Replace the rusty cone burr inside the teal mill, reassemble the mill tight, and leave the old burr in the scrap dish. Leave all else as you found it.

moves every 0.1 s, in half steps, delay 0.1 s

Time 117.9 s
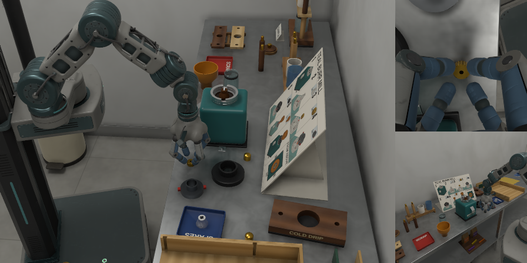C539 R490756532501600500447500585028t500476656i524500657m500524656r476500656e437643534

R508392512501520502500t500497501i503500501m500503501r497500501
R516388519500526500500
R523390531500528500500
R530394541501530502500
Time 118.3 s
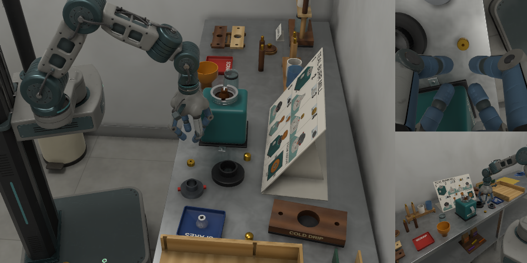C539 R492733535501600500461500592034t500473657i527500658m500526657r474500657e429634535

R540402552499530503500e509496520
R548412561499528503500r499500500e524500524
R554428574501528502500e544506528
R563444583501530502500
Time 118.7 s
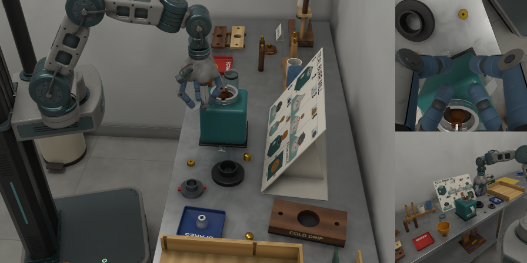C539 R501712546500600500482500598035t500473657i527500658m500527657r473500657e430631539

R567470588500530500500
R567492588500526500500
R552518571500518500500
R535538548500510500500
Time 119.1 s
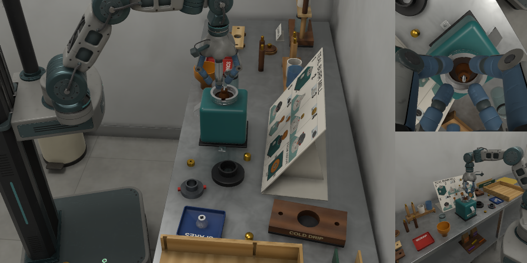C539 R515707564500600500502500600035t500473657i527500658m500527657r473500657e443634547

R517550523
R506552508501502497500
R500544500
R497530499
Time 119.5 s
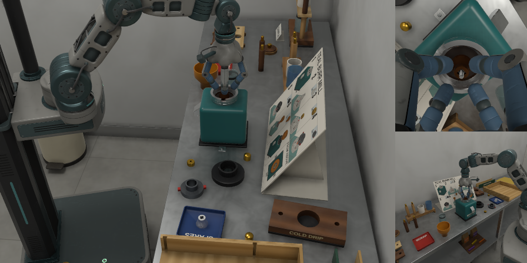C539 R518718569500600500505500600035t500473657i527500658m500527657r473500657e450638551

R500514500
R500504500
hold
hold
Rt500511500i488500500m500489500r511500500
